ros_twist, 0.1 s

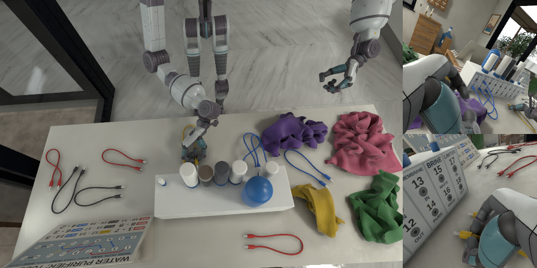R 726 -102 1, 69 15 -71, 21 -98 0, 0, tips 25 49 134, 26 80 135, 9 54 92. L 479 480 189, 8 -90 -43, -98 0 -19, 12, tips 24 -35 134, 26 -81 136, 9 -54 93. Base. Camera 1049 -53 970, -43 -2 -90, 6 100 -5

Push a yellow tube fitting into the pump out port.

right_twist: {linear: {x: 0.000, y: 0.000, z: 0.000}, angular: {x: 0.00, y: 0.00, z: 0.00}}
right_gripper: {position: 0.001}
right_thumb: {thumb_x: 0.000, thumb_y: 0.000, thumb_z: 0.000}
right_index: {index_x: 0.000, index_y: 0.000, index_z: 0.000}
right_middle: {middle_x: 0.002, middle_y: -0.001, middle_z: -0.023}
left_twist: {linear: {x: 0.000, y: 0.000, z: 0.000}, angular: {x: 0.00, y: 0.00, z: 0.00}}
left_gripper: {position: 0.012}
left_thumb: {thumb_x: 0.000, thumb_y: 0.000, thumb_z: 0.000}
left_index: {index_x: 0.000, index_y: 0.000, index_z: 0.000}
left_middle: {middle_x: 0.000, middle_y: 0.000, middle_z: 0.000}
cmd_vel: {linear: {x: 0.000, y: 0.000}, angular: {z: 0.00}}
